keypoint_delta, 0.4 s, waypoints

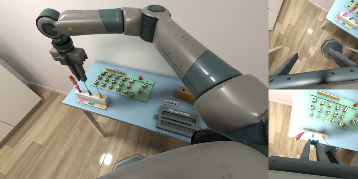R -265 423 390, 0 100 0, 98 0 -22, 20. L -554 253 114, 0 100 0, 94 0 35, 128. Base. Camera 642, 0 80 60, 100 0 0

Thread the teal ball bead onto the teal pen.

R500541500504500498495500500 L500500500500500500500500500 B500500500
